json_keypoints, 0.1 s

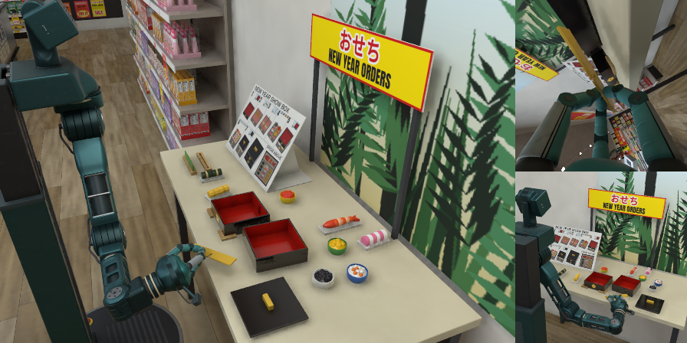R 275 -362 57, 82 56 -14, -54 67 -51, 1, tips 0 -6 152, 11 6 153, -6 4 152. Base. Camera 23 -1230 810, 39 78 -49, 89 -46 -2
{"arm": {"points": [176.7, -429.2, 72.9, 280.4, -368.9, 61.8, 269.2, -355.1, 51.3], "thumb": [0.0, -6.4, 152.2], "index": [10.6, 6.1, 152.6], "middle": [-6.2, 3.6, 151.6]}, "base": [0.0, 0.0, 0.000]}

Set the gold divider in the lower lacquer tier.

{"arm": {"points": [182.5, -446.0, 107.5, 280.7, -388.5, 68.1, 267.9, -376.8, 58.2], "thumb": [0.0, 5.3, 145.5], "index": [-5.0, -2.7, 143.6], "middle": [6.4, -4.2, 142.9]}}
